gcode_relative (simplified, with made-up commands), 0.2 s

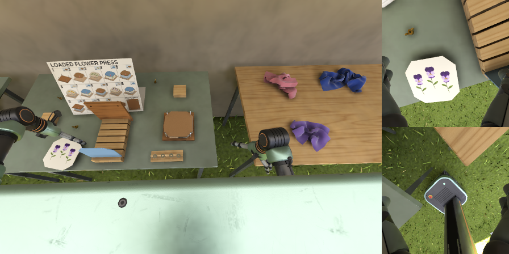R 300 -283 95, 0 -1 -100, -67 -74 1, 126, tips 0 -98 130, 12 96 133, -12 96 132. L 429 580 121, 16 -1 -99, -44 -90 -6, 126, tips 0 96 131, 12 -94 134, -12 -95 133. Base. Camera 114 -1 803, 45 -2 -89, -3 -100 0

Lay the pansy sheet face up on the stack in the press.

T2 G91 G1 X-21.0 Y45.1 Z-10.4 A-0.3 B5.6 C9.3 S126.1
